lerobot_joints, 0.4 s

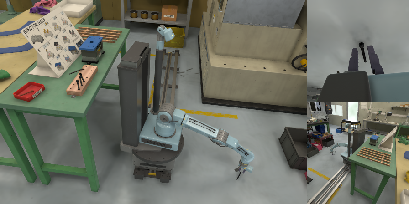R joints 5 100 30 41 -58 54 -59, 701 59 34, 1 0 -100, 92 -39 1, 22. Torso joints 19. Base. Camera 236 -1186 1597, -18 76 -63, 96 26 4
{"j1.pos": 4.8, "j2.pos": 99.9, "j3.pos": 30.4, "j4.pos": 41.1, "j5.pos": -57.8, "j6.pos": 53.9, "j7.pos": -59.1, "grip.pos": 30, "t1.pos": 19.4, "forward.pos": 0.0, "left.pos": 0.0, "turn_left.pos": 0.0}

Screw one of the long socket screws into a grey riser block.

{"j1.pos": 3.8, "j2.pos": 102.1, "j3.pos": 30.7, "j4.pos": 37.0, "j5.pos": -57.3, "j6.pos": 55.3, "j7.pos": -61.1, "grip.pos": 30, "t1.pos": 19.4, "forward.pos": 0.0, "left.pos": 0.0, "turn_left.pos": 0.0}
